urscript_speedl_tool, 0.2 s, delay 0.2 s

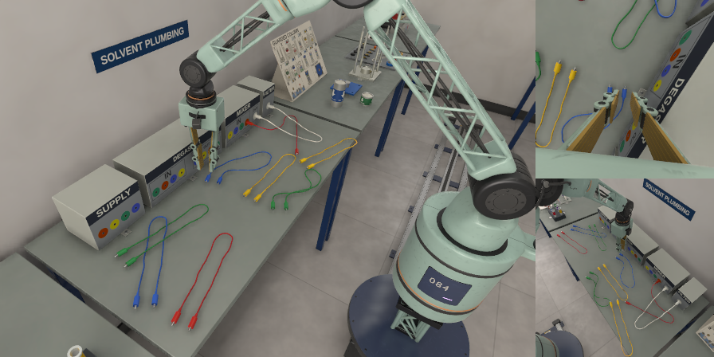R -173 752 947, -1 100 0, -98 -1 22, 30. Camera 1651, 3 65 76, 100 -5 0

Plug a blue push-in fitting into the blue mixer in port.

speedl(in_tool([-0.033, -0.004, 0.103, -0.14, -0.01, -0.02]), a=5)
rq_move(224)
